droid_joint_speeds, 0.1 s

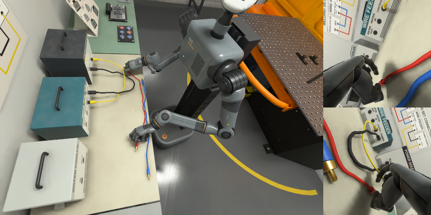R joints -41 21 -19 125 -50 -37 34, 386 -308 847, 33 -48 -81, 94 16 29, 13, tips 17 26 108, 26 66 109, 6 44 75, -13 40 67. L joints -10 35 -36 113 -40 -54 42, 500 231 847, 38 45 -81, -92 26 -30, 12, tips 17 -26 107, 26 -66 109, 6 -44 75, -13 -40 67. Torso joints 700. Base. Camera 619 465 1719, -34 -39 -86, -90 39 18

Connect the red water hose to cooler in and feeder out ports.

[0.03, -0.12, 0.04, -0.26, -0.21, 0.19, 0.17, 0.87, 0.000, 0.000, 0.000, 0.000, 0.000, 0.000, 0.000, 0.000, 0.000, 0.000, 0.000, 0.000, -0.01, -0.05, -0.01, -0.21, -0.14, 0.14, 0.15, 0.87, 0.000, 0.000, 0.000, 0.000, 0.000, 0.000, 0.000, 0.000, 0.000, 0.000, 0.000, 0.000, 0.000, 0.000, 0.000, 0.00]
